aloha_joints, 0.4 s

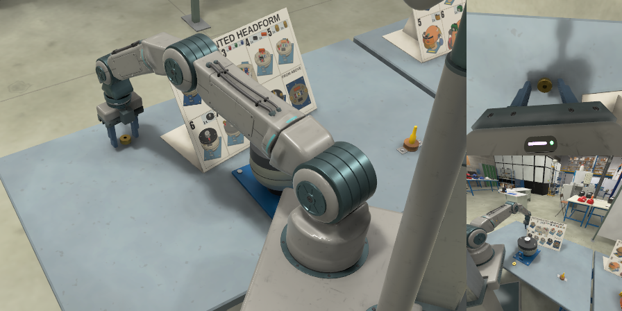R joints 30 76 1 48 -1 56 4, 655 -347 19, -1 -1 -100, -55 -83 1, 54. Torso joints 598. Base. Camera 3 772 1079, 22 -71 -66, -95 -30 1
[0.530, 1.318, 0.012, 0.845, -0.025, 0.979, 0.073, 0.50, 0.598, 0.000, 0.000, 0.000]

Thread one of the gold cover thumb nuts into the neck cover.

[0.531, 1.319, 0.012, 0.843, -0.025, 0.980, 0.073, 0.00, 0.598, 0.000, 0.000, 0.000]
